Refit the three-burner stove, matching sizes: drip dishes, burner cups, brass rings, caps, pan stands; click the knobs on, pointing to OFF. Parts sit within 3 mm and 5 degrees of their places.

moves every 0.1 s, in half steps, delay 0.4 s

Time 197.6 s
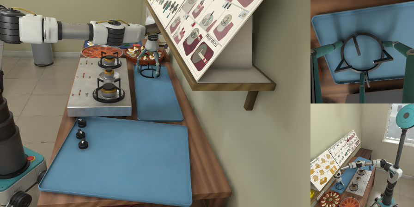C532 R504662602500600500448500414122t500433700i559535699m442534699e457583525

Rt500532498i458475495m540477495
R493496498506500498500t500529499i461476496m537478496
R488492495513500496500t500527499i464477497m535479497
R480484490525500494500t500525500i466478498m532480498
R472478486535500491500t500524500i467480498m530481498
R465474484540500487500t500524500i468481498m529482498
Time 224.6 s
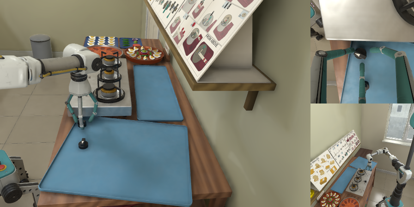C532 R437660462500600500594500465049t500469699i526515699m473515700e391571387

Rt500508500i493496500m508496500
Rt500512500i490494500m511494500
Rt500502500i497498500m504498499
Rt500507498i491495497m510495497
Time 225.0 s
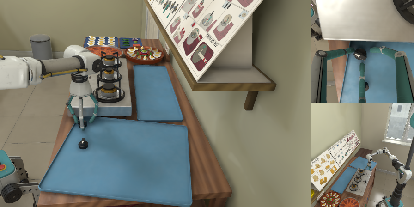C532 R437661462500600500594500465049t500469699i526515699m473515700e391571387

Rt500513496i483490494m517490494
Rt500517494i479488492m520488492
Rt500516495
R498496501
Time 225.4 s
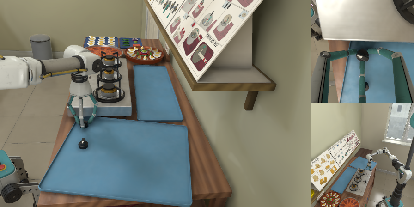C532 R437661462500600500594500465034t500476700i521512700m480511700e391571387

R498488501t500514496
R498478501
R498460501
R496446501
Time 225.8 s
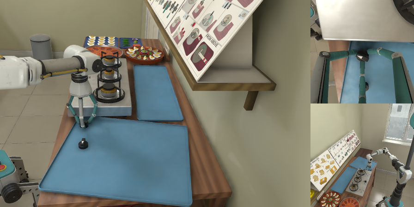C532 R437661462500600500594500465030t500479698i519511699m482511699e391571387

R496442501
R496450501
R497464499
R497480499498500501500
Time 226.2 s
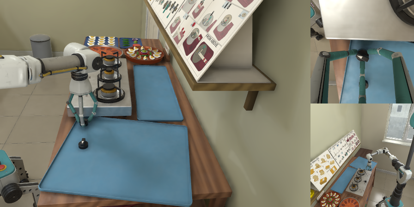C532 R437658462500600500594500465030t500479698i519511699m482511699e391571387

hold
hold
hold
hold
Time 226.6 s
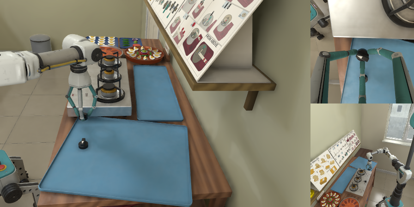C532 R437651462500600500594500465030t500479698i519511699m482511699e390570386

R496480508500506500500
R493462519500516500500m519487493
R489438543500534500500
R483422571500552500500
R479422597500570500500
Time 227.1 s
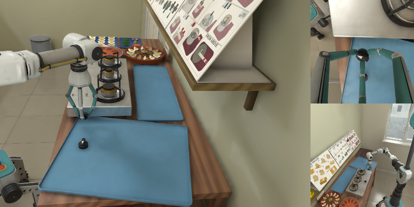C532 R437650462500600499594500465030t500479698i519511699m482511699e390570387

R474430615500584500500
R472448629499592498500
R469462634499598498500
R468476638500600500500e573508603
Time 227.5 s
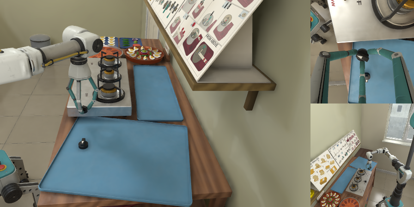C532 R436643467500600500588500453030t500479698i519511699m482511699e393571389

R468484638500600500500e569504610
R468490638500600500500
R468494638499600498500
R468496638501600497500
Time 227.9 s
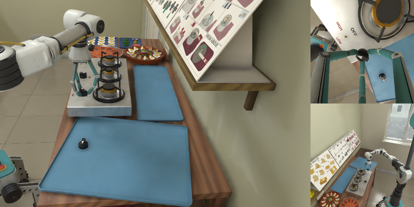C532 R433635485500600499559500419030t500479698i519511699m482511699e404573402

R468498638501600497500
R468498636502600499500e537502623
R468498638502600499500
R468500638502600499500
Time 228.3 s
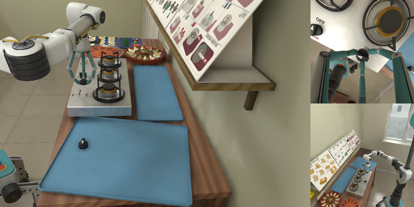C532 R428633506499600499510499401030t500479698i519511699m482511699e415573420

R468500638502600499500
R468504638502600499500
R468506636502600499500
R468510636499598498500
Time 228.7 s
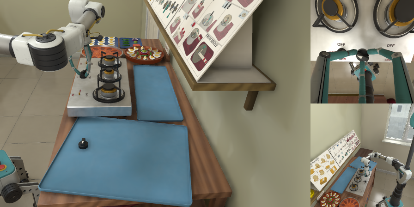C532 R424633527500600499459499409030t500479698i519511699m482511699e422574440

R469510632499596498500
R473510612499582498500
R479506586502564499500
R487504552502540499500
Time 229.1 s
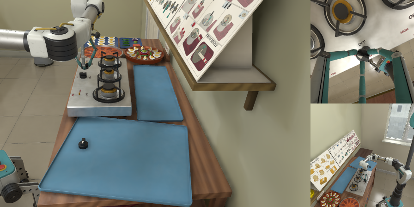C532 R420634548500600500419500442030t500479698i519511699m482511699e424575460

hold
Ri480488492m519486492
R497498503
hold
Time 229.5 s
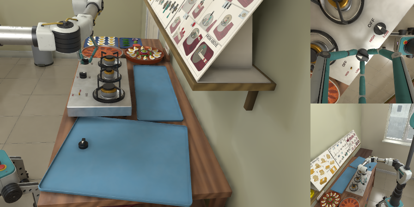C532 R416636566500600499401500483030t500479698i519511699m482511699e422575479

hold
R495498510t500519494i476485490m525484489
R491498524t500532488i461476480m540476479
R487500546500498500500t500539483i453471472m548471471
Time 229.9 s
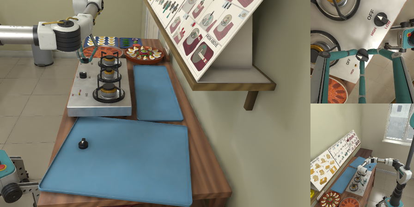C532 R415636569500600500400500492030t500478698i518511699m482510699e421576481

R483500564i453471472m548471471
R481506571500496500500i453471472m548470471
R481510571
R484520555
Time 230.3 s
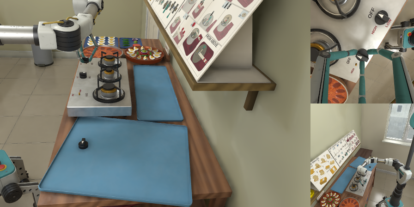C532 R415636571500600500400500492029t500479698i518511698m482510699e421576483

R489528539501498497500
R492532521
R495530510
R497524503
